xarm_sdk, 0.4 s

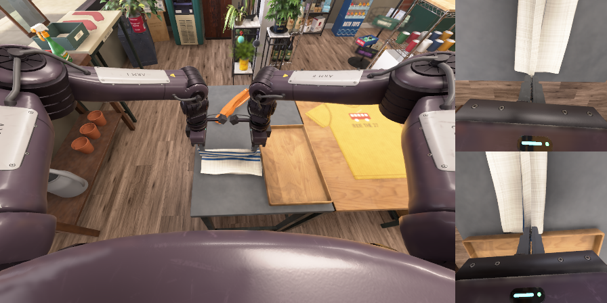R 502 -107 84, -8 0 -100, 100 1 -8, 3. L 504 102 84, -8 0 -100, -100 -1 8, 2. Base. Head 0 57. Camera 127 0 645, 54 0 -84, 0 -100 0
right.set_servo_cartesian([502.4, -107.3, 83.7, -175.4, 0.0, 90.5])
right.set_gripper_position(20)
left.set_servo_cartesian([503.9, 102.4, 84.5, 175.4, 0.0, -89.4])
left.set_gripper_position(12)
base.move(0.0, 0.0, 0.0)
head.move(0.0, 57.2)

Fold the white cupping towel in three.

right.set_servo_cartesian([458.1, -109.8, 26.7, -170.3, 0.1, 90.5])
right.set_gripper_position(198)
left.set_servo_cartesian([458.8, 100.0, 27.6, 170.3, 0.1, -89.5])
left.set_gripper_position(197)
base.move(0.1, 0.0, 0.0)
